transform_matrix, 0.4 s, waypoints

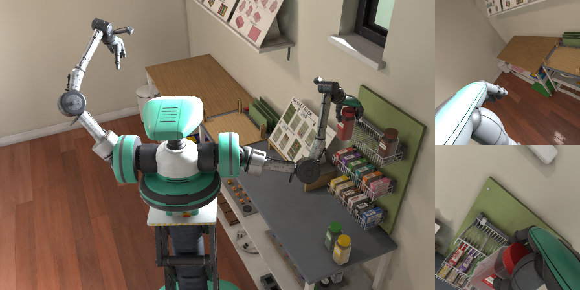R 183 -700 604, 6 -12 -99, 40 -91 13, 51, tips 16 14 124, 21 79 125, 4 79 125, -13 79 122, -27 76 109. L 393 267 793, 0 0 -100, -100 0 0, 96, tips 15 12 123, 21 -106 124, 4 -106 125, -13 -107 122, -28 -104 102. Base. Camera -1250 -210 1543, 80 3 -60, 1 -100 -4
right matrix: 0.917 0.396 0.057 0.183 0.400 -0.909 -0.118 -0.700 0.005 0.131 -0.991 0.604; gripper: 0.051; thumb: 0.016 0.014 0.124; index: 0.021 0.079 0.125; middle: 0.004 0.079 0.125; ring: -0.013 0.079 0.122; little: -0.027 0.076 0.109
left matrix: 0.001 -1.000 -0.001 0.393 -1.000 -0.001 0.000 0.267 0.000 0.001 -1.000 0.793; gripper: 0.096; thumb: 0.015 0.012 0.123; index: 0.021 -0.106 0.124; middle: 0.004 -0.106 0.125; ring: -0.013 -0.107 0.122; little: -0.028 -0.104 0.102
base: 0.000 0.000 0.000

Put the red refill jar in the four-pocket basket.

right matrix: 0.920 0.387 0.054 0.210 0.391 -0.911 -0.131 -0.760 -0.002 0.142 -0.990 0.635; gripper: 0.036; thumb: 0.016 0.044 0.117; index: 0.020 0.062 0.123; middle: 0.005 0.070 0.124; ring: -0.012 0.076 0.121
left matrix: 0.001 -1.000 -0.001 0.393 -1.000 -0.001 0.000 0.268 0.000 0.001 -1.000 0.793
